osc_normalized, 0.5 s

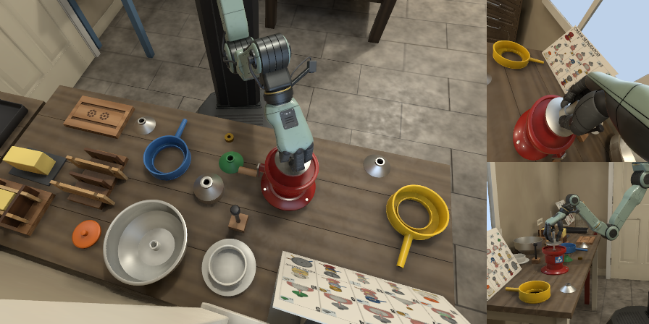R 670 215 197, 3 2 -100, 94 33 4, 17, tips 19 37 148, 31 72 150, 8 75 149, -14 51 67. Base. Camera 1028 131 847, -46 -6 -88, -2 100 -6

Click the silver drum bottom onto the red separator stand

[-0.004, 0.001, -0.120, 0.001, -0.006, 0.000, 0.95, 0.000, 0.000, 0.000, 0.000, 0.000, 0.000, 0.000, 0.000, 0.000, 0.000, 0.000, 0.000, 0.000, 0.000, 0.000]
